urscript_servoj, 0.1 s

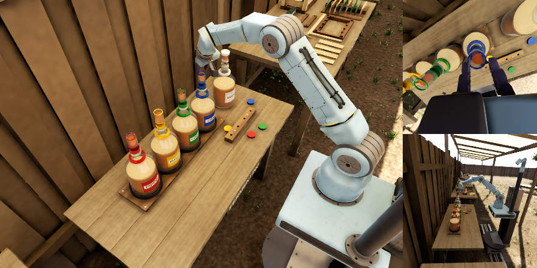R joints 9 46 -7 72 -6 49 -16, 729 -156 360, 33 -8 -94, -25 -97 0, 32. Torso joints 591. Base. Camera 146 667 1050, 39 -55 -74, -83 -56 -3
servoj([0.1658, 0.7993, -0.1135, 1.2639, -0.1132, 0.8569, -0.2727])
rq_move(143)
set_torso([0.591])
set_base([0.000, 0.000, 0.0000])

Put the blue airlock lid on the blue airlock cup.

servoj([0.1942, 0.7734, -0.1049, 1.2967, -0.1084, 0.8489, -0.2984])
